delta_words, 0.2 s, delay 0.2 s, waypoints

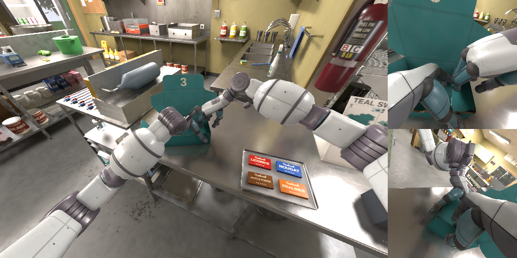R 74 465 548, -8 99 8, -99 -7 -12, 25, tips 21 27 153, 22 90 155, 9 54 92. L 31 508 533, 60 79 6, 33 -18 -93, 111, tips 21 8 153, 30 -123 155, 6 -123 155. Base. Head 0 42. Camera 551, 0 67 74, 100 0 0

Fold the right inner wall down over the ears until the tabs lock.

R left 1 down 23 away 1 tipright 1 close 1t500500500i500500500m500500500 L down 6 away 1 tipnear 1t501498500i501500500m496497499 B500500500 E503500
